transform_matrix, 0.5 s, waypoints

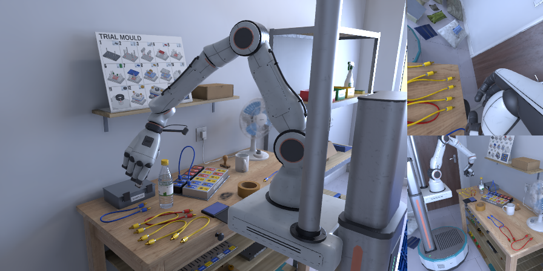R 553 231 193, 37 6 -93, -56 81 -17, 13, tips 24 42 155, 25 91 156, 9 62 106, -14 57 94, -30 55 85. Base. Camera -327 843 641, 66 -71 -25, -74 -68 0
matrix: -0.737 -0.565 0.370 0.553 -0.586 0.807 0.064 0.231 -0.335 -0.170 -0.927 0.193; gripper: 0.013; thumb: 0.024 0.042 0.155; index: 0.025 0.091 0.156; middle: 0.009 0.062 0.106; ring: -0.014 0.057 0.094; little: -0.030 0.055 0.085
base: 0.000 0.000 0.000

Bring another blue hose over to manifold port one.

matrix: -0.550 -0.821 0.153 0.586 -0.824 0.506 -0.254 0.250 0.131 -0.266 -0.955 0.077; thumb: 0.025 0.041 0.155; index: 0.024 0.091 0.156; ring: -0.013 0.057 0.094
